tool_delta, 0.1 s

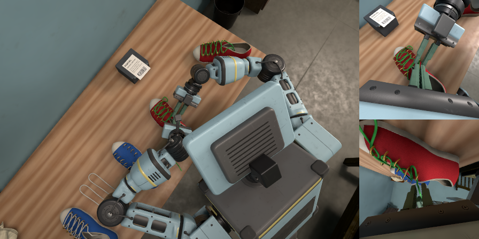R -2 1062 221, -47 47 -75, 88 33 -34, 14. L -5 1029 189, -4 78 63, 97 19 -18, 3. Base. Camera 1175, 1 98 19, 100 -1 0

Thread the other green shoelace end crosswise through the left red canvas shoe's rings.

R500499503499501498500 L500500500500500500497 B500500500
